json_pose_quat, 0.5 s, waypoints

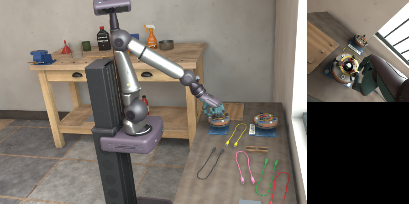R 427 74 81, 0 0 -100, 100 2 0, 7, tips 17 31 106, 18 62 108, 7 43 74, -10 40 65, -22 39 58. Base. Camera 662 -1427 829, -31 87 -39, 95 29 -10
{"arm": {"position": [0.427, 0.074, 0.081], "rotation": [0.001, 0.698, 0.716, -0.001], "gripper": 0.007, "thumb": [0.017, 0.031, 0.106], "index": [0.018, 0.062, 0.108], "middle": [0.007, 0.043, 0.074], "ring": [-0.010, 0.040, 0.065], "little": [-0.022, 0.039, 0.058]}, "base": [0.000, 0.000, 0.000]}

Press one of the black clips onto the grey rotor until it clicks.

{"arm": {"position": [0.427, 0.074, 0.086], "rotation": [0.001, 0.698, 0.716, 0.000], "gripper": 0.000, "thumb": [0.018, 0.037, 0.106], "index": [0.019, 0.053, 0.108], "ring": [-0.010, 0.040, 0.066], "little": [-0.021, 0.039, 0.059]}}
